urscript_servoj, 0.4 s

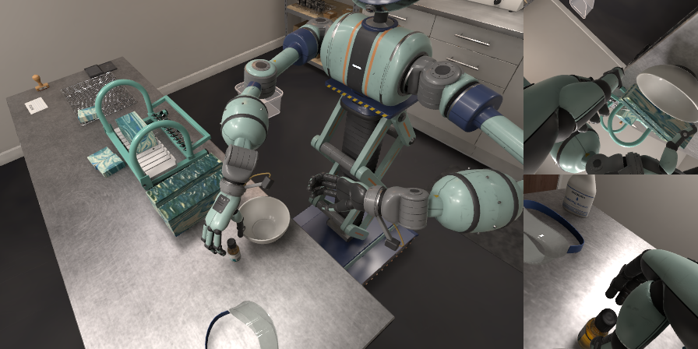R joints 92 -10 -99 40 -106 52 -129, 717 146 84, 1 14 -99, 98 18 4, 50, tips 15 14 124, 21 80 125, 4 79 125, -12 80 122. L joints 74 78 -74 109 -29 44 3, 540 238 198, 80 -60 -7, 57 72 40, 0, tips 64 -96 80, 23 -80 105, 5 -84 111, -13 -78 106. Torso joints 400. Camera 868 562 775, -37 -58 -73, -79 60 -7
servoj([1.6096, -0.1830, -1.7207, 0.6986, -1.8552, 0.9081, -2.2492]) # right
rq_move(121) # right
set_thumb([0.015, 0.014, 0.124]) # right
set_index([0.021, 0.080, 0.125]) # right
set_middle([0.004, 0.079, 0.125]) # right
set_ring([-0.012, 0.080, 0.122]) # right
servoj([1.2858, 1.3600, -1.2918, 1.9091, -0.5136, 0.7692, 0.0454]) # left
rq_move(255) # left
set_thumb([0.064, -0.096, 0.080]) # left
set_index([0.023, -0.080, 0.105]) # left
set_middle([0.005, -0.084, 0.111]) # left
set_ring([-0.013, -0.078, 0.106]) # left
set_torso([0.400])

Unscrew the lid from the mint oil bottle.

servoj([1.6016, -0.1888, -1.7214, 0.6855, -1.8546, 0.9022, -2.2562]) # right
rq_move(157) # right
set_thumb([0.015, 0.020, 0.124]) # right
set_index([0.021, 0.071, 0.125]) # right
set_middle([0.004, 0.071, 0.125]) # right
set_ring([-0.012, 0.071, 0.122]) # right
set_middle([0.004, -0.084, 0.111]) # left
set_ring([-0.013, -0.079, 0.106]) # left
